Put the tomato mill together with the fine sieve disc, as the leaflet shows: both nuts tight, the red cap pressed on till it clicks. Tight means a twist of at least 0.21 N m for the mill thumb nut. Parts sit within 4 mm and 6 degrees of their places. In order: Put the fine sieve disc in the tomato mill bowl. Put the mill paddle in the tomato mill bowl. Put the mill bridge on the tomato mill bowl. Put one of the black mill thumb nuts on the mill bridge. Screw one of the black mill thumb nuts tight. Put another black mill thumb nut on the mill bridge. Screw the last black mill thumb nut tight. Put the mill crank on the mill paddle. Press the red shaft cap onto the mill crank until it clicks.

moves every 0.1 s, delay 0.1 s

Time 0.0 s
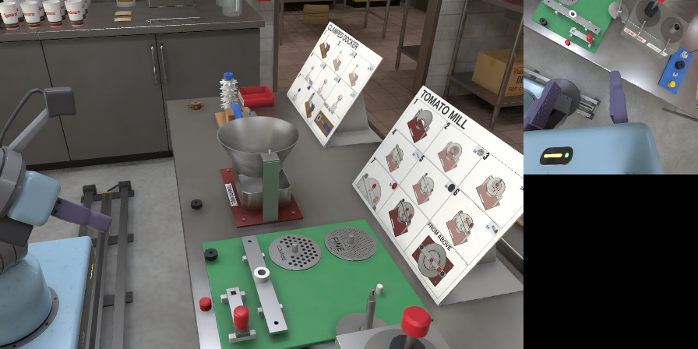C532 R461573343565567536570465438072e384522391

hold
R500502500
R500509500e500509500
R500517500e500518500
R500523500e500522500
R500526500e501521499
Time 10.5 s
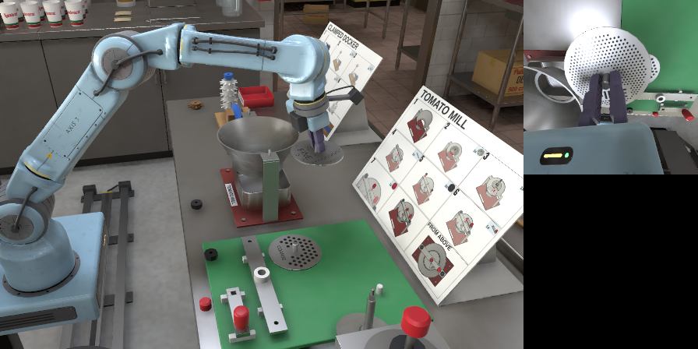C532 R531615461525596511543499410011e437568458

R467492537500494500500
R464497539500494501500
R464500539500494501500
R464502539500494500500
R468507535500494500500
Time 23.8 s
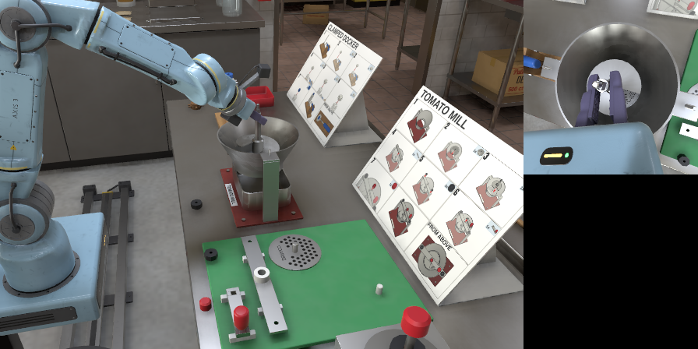C532 R502614493561565545560500420014e398548453

R500503501
R500504500
R500504499
R500505499
R500506500
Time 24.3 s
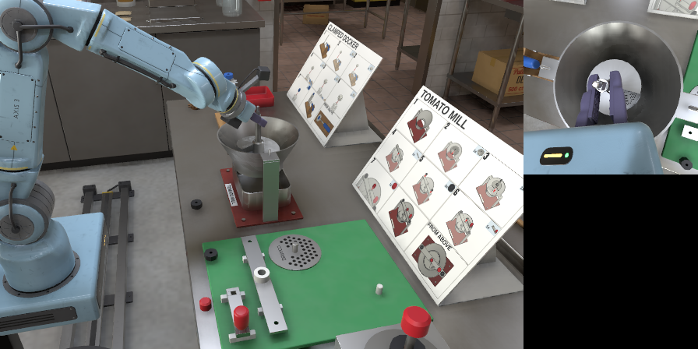C532 R502615493562564546560500420014e399548453

R500505500
R500505500
R500505500
R500505500
R499505500
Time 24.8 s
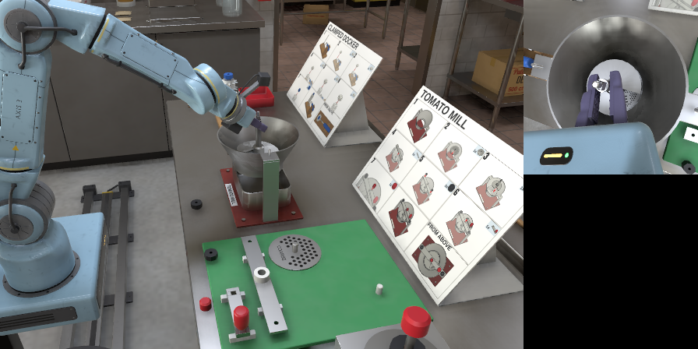C532 R502619493562564546560500420014e400548453

R499505500
R500505500
R500505500
R500503500
hold
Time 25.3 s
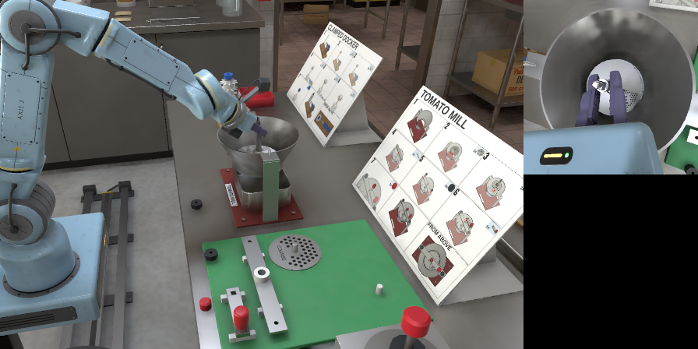C532 R502621493562564546559500420014e402549453

hold
R500501500500500500512
R500500500
hold
R501499499
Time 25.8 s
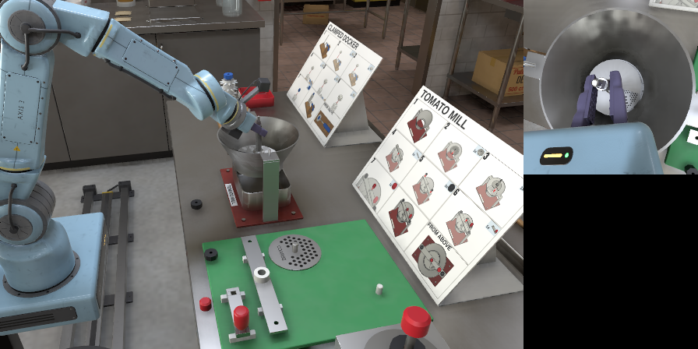C532 R502621493562564546560500420017e402549453

hold
hold
hold
R497497498
R493493495
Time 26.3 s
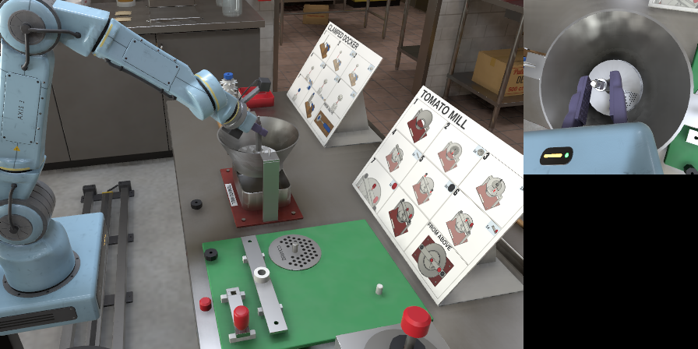C532 R502621493562564546560500420026e402549453

R486486490
R482481485
R481481478
R485486471500500501504
R492495462
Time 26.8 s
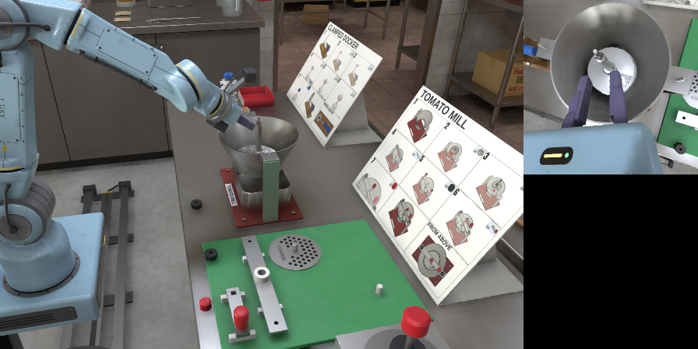C532 R494613485562564546560500420026e391546450

R498502455499501501508
R503507448
R505509446499500501504
R506510446
R505510446500501501503
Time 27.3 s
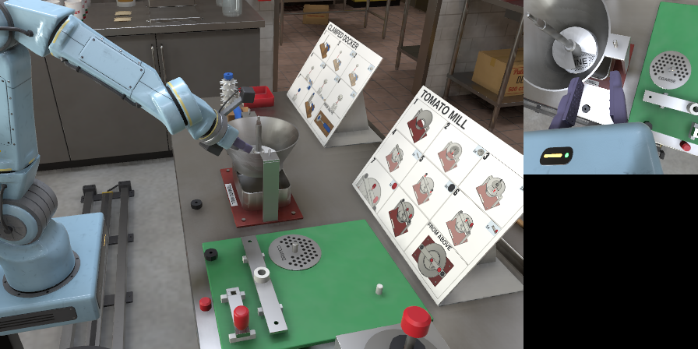C532 R494615458561565545559500419038e390546447

R505512446499501501500
R505515448499501501504
R506519448
R505523450499501501504
R505528452e527511477
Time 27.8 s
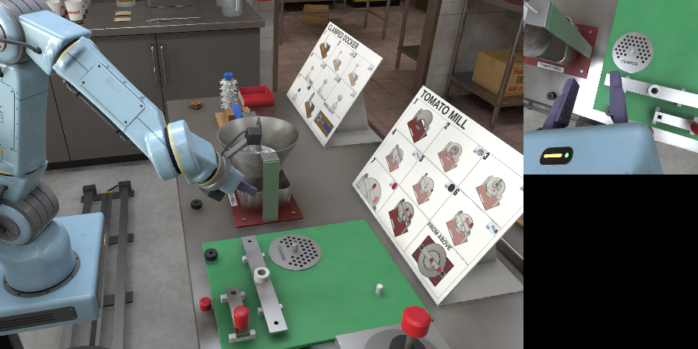C532 R497623429561567543558500418046e401549440

R505529454499500501503
R505530456
R506531462499501500500
R506530472499501500500
R506526483
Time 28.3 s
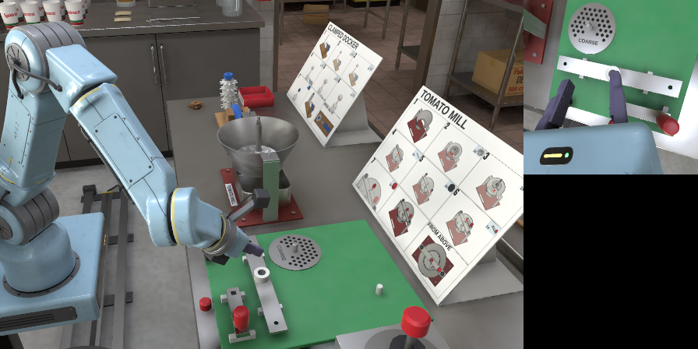C532 R500638408560568542558499418051e416557427

R506520493
R505513499
R502506502
hold
hold
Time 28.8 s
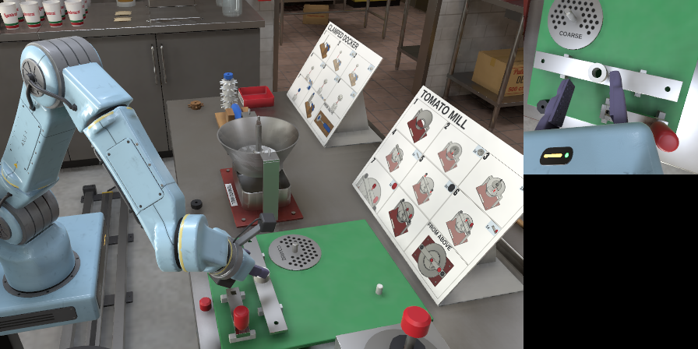C532 R503647404560568541557499418051e423561423

hold
R502505504
R503510507500499501500
R504516509
R505518509
R504514507
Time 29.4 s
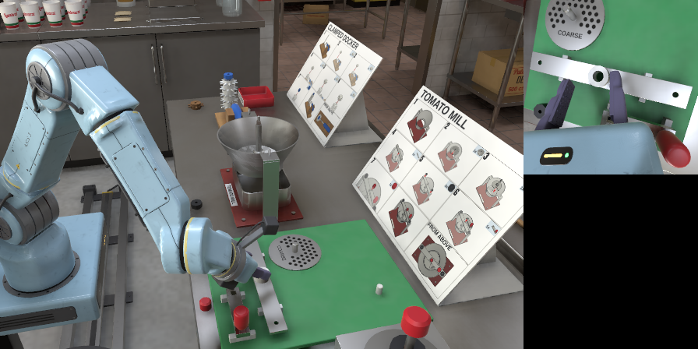C532 R504651406559569542558499419051e425563423

R501508504
hold
hold
R501500500500500500469
hold
